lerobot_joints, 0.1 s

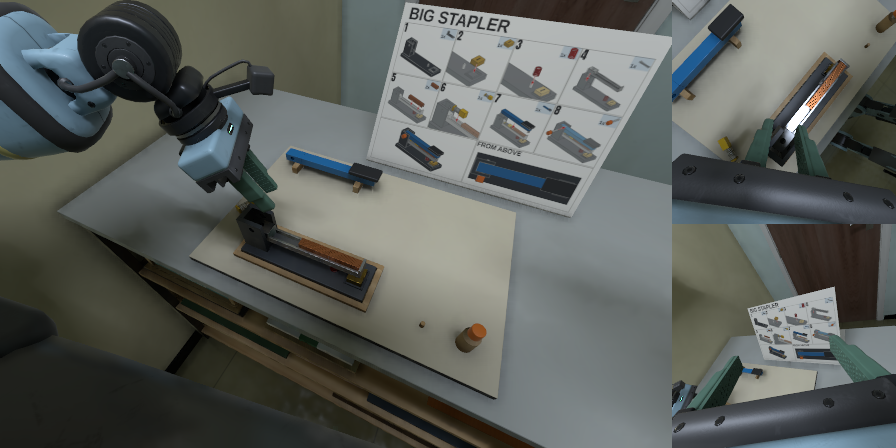R joints 100 62 -16 129 75 -84 -131, 491 -280 1193, 85 36 -38, 28 -93 -25, 110. L joints 116 60 -73 120 -82 78 -12, 468 199 931, 13 -39 -91, -95 -31 0, 28. Torso joints 338. Base. Head 16 51. Camera 210 21 1232, 60 17 -78, 27 -96 0
{"right_j1.pos": 100.4, "right_j2.pos": 61.7, "right_j3.pos": -16.4, "right_j4.pos": 129.5, "right_j5.pos": 75.2, "right_j6.pos": -83.9, "right_j7.pos": -130.7, "right_grip.pos": 100, "left_j1.pos": 115.6, "left_j2.pos": 59.9, "left_j3.pos": -73.0, "left_j4.pos": 120.4, "left_j5.pos": -82.1, "left_j6.pos": 78.1, "left_j7.pos": -11.6, "left_grip.pos": 26, "t1.pos": 337.9, "forward.pos": 0.0, "left.pos": 0.0, "turn_left.pos": 0.0, "pan.pos": 15.8, "tilt.pos": 51.3}

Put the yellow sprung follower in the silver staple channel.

{"right_j1.pos": 100.5, "right_j2.pos": 61.6, "right_j3.pos": -16.5, "right_j4.pos": 129.5, "right_j5.pos": 75.2, "right_j6.pos": -83.9, "right_j7.pos": -130.7, "right_grip.pos": 100, "left_j1.pos": 115.5, "left_j2.pos": 64.4, "left_j3.pos": -72.8, "left_j4.pos": 121.4, "left_j5.pos": -86.8, "left_j6.pos": 77.8, "left_j7.pos": 0.9, "left_grip.pos": 29, "t1.pos": 337.9, "forward.pos": 0.0, "left.pos": 0.0, "turn_left.pos": 0.0, "pan.pos": 15.7, "tilt.pos": 51.3}
